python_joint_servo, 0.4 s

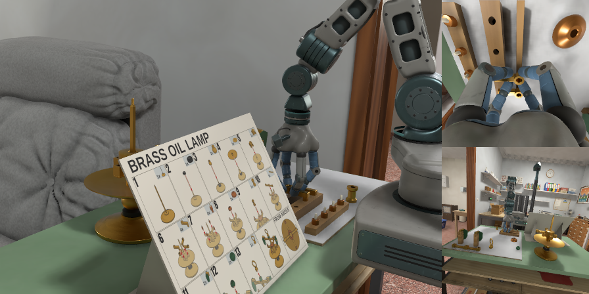R joints 62 -73 13 136 0 30 55, 405 -97 58, 0 0 -100, 71 -70 0, 21, tips 0 -19 157, 21 0 156, 0 21 157, -20 0 157. Torso joints 589. Base. Camera -136 1074 498, 52 -81 -26, -84 -55 4
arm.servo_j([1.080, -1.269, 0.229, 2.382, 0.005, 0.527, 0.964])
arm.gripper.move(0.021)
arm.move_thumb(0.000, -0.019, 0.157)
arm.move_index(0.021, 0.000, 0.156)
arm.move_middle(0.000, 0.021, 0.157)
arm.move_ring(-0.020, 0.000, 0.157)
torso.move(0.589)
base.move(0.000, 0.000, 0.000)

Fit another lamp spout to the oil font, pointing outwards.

arm.servo_j([1.072, -1.270, 0.068, 2.360, 0.005, 0.711, 0.973])
arm.gripper.move(0.007)
arm.move_thumb(0.000, -0.009, 0.152)
arm.move_index(0.008, 0.000, 0.150)
arm.move_middle(0.000, 0.006, 0.149)
arm.move_ring(-0.006, 0.000, 0.149)
